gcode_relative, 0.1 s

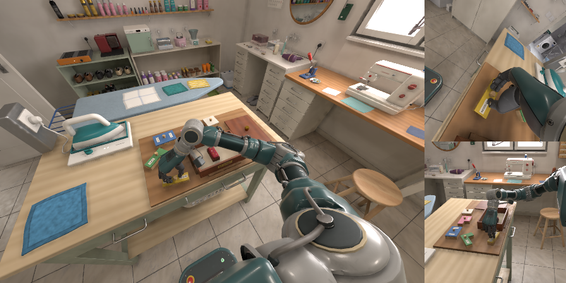R 433 -19 52, -1 0 -100, 2 100 0, 23, tips 15 28 124, 24 66 125, 7 66 125, -10 40 66, -21 39 60. Base. Head -26 48. Camera 124 -37 569, 60 -29 -75, -43 -90 0

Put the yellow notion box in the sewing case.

G91 G1 X0.0 Y0.0 Z0.0 A0.0 B0.0 C0.0 S14.9
M100 (thumb) 0.1 2.0 0.0
M100 (index) 0.0 -1.3 0.0
M100 (middle) 0.0 -1.3 0.0
